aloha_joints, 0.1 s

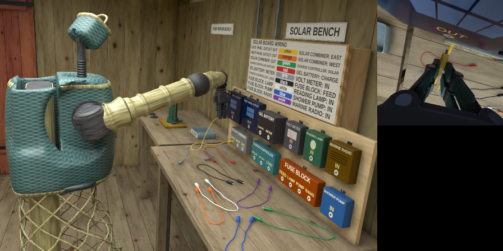R joints 108 -5 72 53 110 83 -120, 893 229 238, 11 -1 -99, -8 -100 1, 14. Torso joints 653. Base. Camera -95 -1675 726, 36 90 -26, 93 -36 5
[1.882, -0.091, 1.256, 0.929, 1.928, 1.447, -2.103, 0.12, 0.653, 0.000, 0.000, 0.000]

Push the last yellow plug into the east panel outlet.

[1.882, -0.091, 1.256, 0.930, 1.928, 1.448, -2.102, 0.00, 0.653, 0.000, 0.000, 0.000]
